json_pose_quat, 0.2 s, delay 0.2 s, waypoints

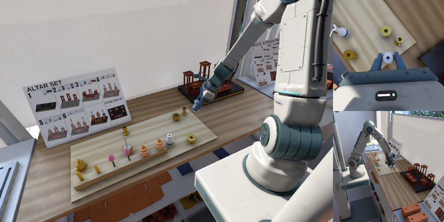R 470 23 99, 25 41 -88, 85 -52 0, 35. Base. Camera -99 413 587, 74 -30 -60, -41 -91 -6
{"arm": {"position": [0.470, 0.023, 0.099], "rotation": [0.121, -0.845, -0.473, -0.218], "gripper": 0.035}, "base": [0.000, 0.000, 0.000]}

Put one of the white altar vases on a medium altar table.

{"arm": {"position": [0.529, -0.053, 0.143], "rotation": [0.092, -0.900, -0.357, -0.232], "gripper": 0.032}, "base": [0.000, 0.000, -0.001]}
